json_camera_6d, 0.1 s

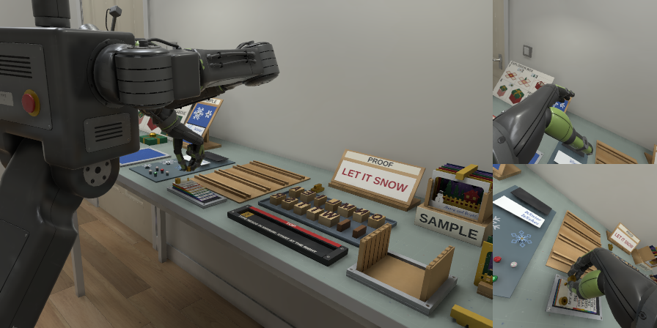R -170 5 1115, -3 96 29, 85 -13 52, 6, tips 14 37 124, 24 58 125, 6 58 125, -10 43 56, -22 42 51. L -264 -330 1220, 84 49 24, -7 53 -84, 96, tips 15 12 123, 21 -106 124, 4 -106 125, -13 -107 122, -28 -104 102. Base. Camera 1229, 4 -95 -30
{"right": {"position": [-0.170, 0.005, 1.115], "rotation": [-0.531, -0.261, 0.806, 0.847, -0.127, 0.516], "gripper": 0.006, "thumb": [0.014, 0.037, 0.124], "index": [0.024, 0.058, 0.125], "middle": [0.006, 0.058, 0.125], "ring": [-0.010, 0.043, 0.056], "little": [-0.022, 0.042, 0.051]}, "left": {"position": [-0.264, -0.330, 1.220], "rotation": [0.543, -0.688, -0.481, -0.073, 0.533, -0.843], "gripper": 0.096, "thumb": [0.015, 0.012, 0.123], "index": [0.021, -0.106, 0.124], "middle": [0.004, -0.106, 0.125], "ring": [-0.013, -0.107, 0.122], "little": [-0.028, -0.104, 0.102]}, "base": [0.000, 0.000, 0.000]}

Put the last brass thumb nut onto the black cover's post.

{"right": {"position": [-0.169, 0.007, 1.113], "rotation": [-0.531, -0.261, 0.806, 0.847, -0.127, 0.516], "gripper": 0.000, "thumb": [0.017, 0.051, 0.120], "index": [0.022, 0.049, 0.122], "middle": [0.006, 0.053, 0.123], "ring": [-0.010, 0.043, 0.055], "little": [-0.021, 0.041, 0.051]}, "left": {"position": [-0.264, -0.330, 1.220], "rotation": [0.544, -0.687, -0.481, -0.073, 0.533, -0.843], "gripper": 0.096, "thumb": [0.015, 0.012, 0.123], "index": [0.021, -0.106, 0.124], "middle": [0.004, -0.106, 0.125], "ring": [-0.013, -0.107, 0.122], "little": [-0.028, -0.104, 0.102]}, "base": [0.000, 0.000, 0.000]}
